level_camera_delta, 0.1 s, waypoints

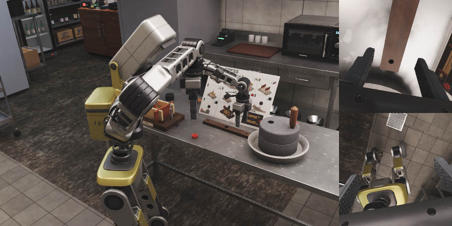R 56 500 1029, 0 100 0, -10 0 -99, 110. L 324 835 1518, 0 100 0, 67 0 74, 62. Base. Camera 1760, -3 45 89, 100 6 0

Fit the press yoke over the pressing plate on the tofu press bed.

R500500499 L501504498500500500500 B500500500
